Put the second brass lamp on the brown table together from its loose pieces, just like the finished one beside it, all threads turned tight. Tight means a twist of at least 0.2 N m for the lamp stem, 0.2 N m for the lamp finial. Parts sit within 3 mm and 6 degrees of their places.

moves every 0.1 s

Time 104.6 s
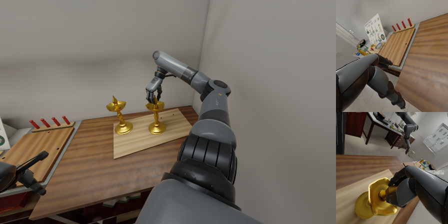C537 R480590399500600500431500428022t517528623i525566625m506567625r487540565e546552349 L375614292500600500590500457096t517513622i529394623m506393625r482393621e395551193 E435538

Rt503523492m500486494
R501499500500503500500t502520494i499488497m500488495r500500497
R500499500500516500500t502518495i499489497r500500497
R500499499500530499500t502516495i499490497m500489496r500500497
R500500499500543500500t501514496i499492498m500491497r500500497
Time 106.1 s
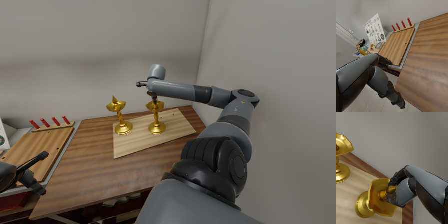C537 R479590398499600499495501600022t517528623i525566625m506566624r486543556e567556337 L375615292500600500590500457096t517513622i529394623m506393625r482393621e395551193 E435538

R501499500501553500500t501511497i499493498m500493497
R501499500500546499500t500504499i500498499m500498499
R501499500500536499500t500499500i500501500m500501500
R501499500500507500500t500499500i500502500m500501500
R502499499500477500500t500499500i500502500m500502500e520518492
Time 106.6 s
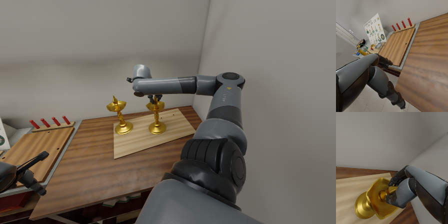C537 R480590399500600500543500590026t517525623i525567625m506568625r486543556e554543344 L375615292500600500590500457096t517513622i529394623m506393625r482393621e395551193 E435538

R502499498500458501500t500498500i500502500m500502500
R502500499500449501500t500495500i501506500m500506500r500499502e536533480
R500500500500446500500t500495500i501506500m500505500r500499505
R500500499500446500500r500499505
R500500499500446501500i500501500r500499505e517519484
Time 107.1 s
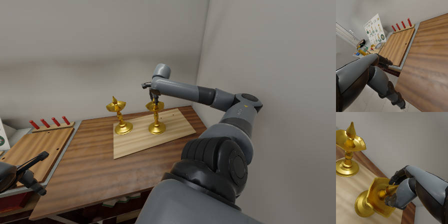C537 R480591398501600499452501588037t517520623i526574625m506574625r487542561e569559334 L375615292500600500590500457096t517513622i529394623m506393625r482393621e395551193 E435538

R500499500500445501500r500499505
R501499501500445501500r500499504
R501499501499447501500r500499503
R500499500499447501500
R499499500499445501500t500502500i500497500m500497500
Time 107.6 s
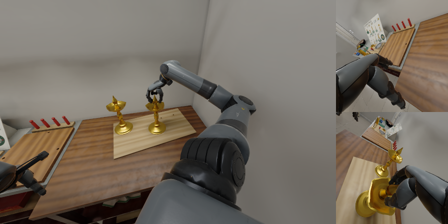C537 R480590398501600500400501507037t517520623i526574625m506574625r487540566e566562336 L375614292500600500590500457096t517513622i529394623m506393625r482393621e394551193 E435538

R499499500499446501500t500504500i500495500m500495500
R499499500499446501500i500495500m500495500
R499499500499453501500t500504500i500495500m500495500e462476521
R500497501500463501500i500496500m500496500
R501497501500478500500t500503500m500497500
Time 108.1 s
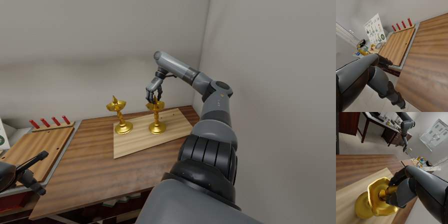C537 R480590399500600500429500430026t517525623i525567625m506567625r487540566e548553348 L375614292500600500590500457096t517513622i529394623m506393625r482393621e395551193 E435538

Rt500503501i500499500m500500499
Rt500499500i500498499m500499499
Rt501512497i499492498m500493497r500500499
Rt502523492i499486496m500487495r500500497
Rt503526491i499485495m500485494
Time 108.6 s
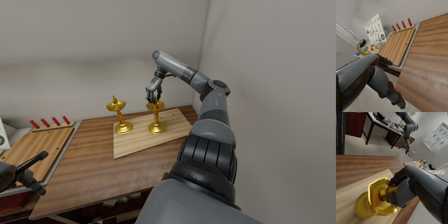C537 R480590399500600500431500428022t517528623i525566624m506566624r487540564e546552349 L375614292500600500590500457096t517513622i529394623m506393625r482393621e395551193 E435538

R501499500500508500500t502524492i499486496m500486495r500500497
R500500499500523500500t502522493r500500497
R500500499501537500500t502520494i499488497m500488496
R501500499501547500500t502518494i499490497m500490496r500500497
R501500500500553500500t502515496i499491498m500491497e539517475
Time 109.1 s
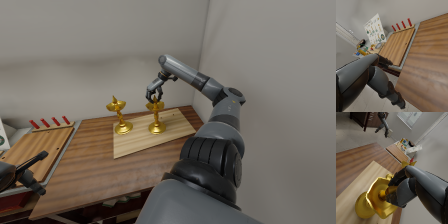C537 R480590399500600500402501480022t516528623i525565625m506566624r487540560e558557343 L375614292500600500590500457096t517513622i529394623m506393625r482393621e395551193 E435538

R500500500500554500500t502513497i499492498m500492498r500501497
R500500500501554501500t502511497i499493498
R500500500501554501500t501510498m500493498r500501498e521506482
R500500500500554500500t501509498i500494498m500494498r500501499
R500500500500554500500t501508498r500501499
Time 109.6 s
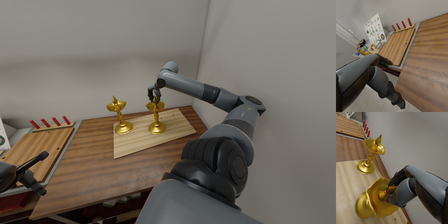C537 R480590399500600499431500572023t517527623i525566625m506566625r487542557e571560333 L375614292500600500590500457096t517513622i529394623m506393625r482393621e395551193 E435538

R500500500501554500500r500501499
R500500499501554500500t501509498
R500500500500554500500t501511498
R500500500500554500500t501512497i499493498m500493497
R500500500500550499500t500506499i500496500m500496499
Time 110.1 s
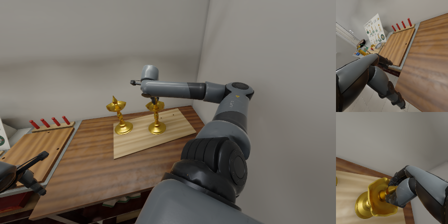C537 R479591399499600500524500597022t517527623i525566624m506565625r486543556e562551340 L375614292500600500590500457096t517513622i529394623m506393625r482393621e395551193 E435538

R500500500500543499500t500500499i500501500m500500501
R501499500t500499500m500501500
R501500499500491500500t500499500i500502500m500502500e506504497
R501500499500466500500t500498500i500502500m500502499
R502500499500453500500t500497500i500503500m500503500
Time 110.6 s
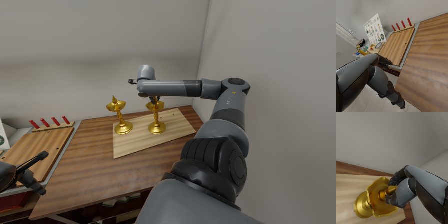C537 R479591399500600500520500598028t517524623i525568625m506568625r486543556e559547342 L375614292500600500590500457096t517513622i529394623m506393625r482393621e395551193 E435538

R501499499500448501500t500495500i501505500m500506500r500499504e534532478
R500499499500446501500t500497500r500499505
R500500500500446500500r500500506
R500500500500446501500r500499505e511515489
R501499500500446501500r500499505
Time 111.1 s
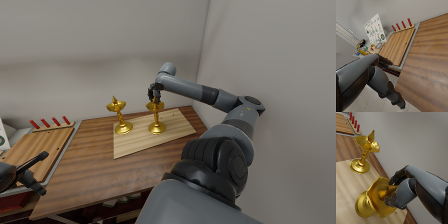C537 R480591398501600500428501569036t517520623i526573625m506574625r487541564e571560333 L375614292500600500590500457096t517513622i529394623m506393625r482393621e395551193 E435538

R501499501500447501500
R500499501499446501500
R500499500499446501500
R499499500499445501500t500505501i499494500m500494500r500500501
R499499500499446501500
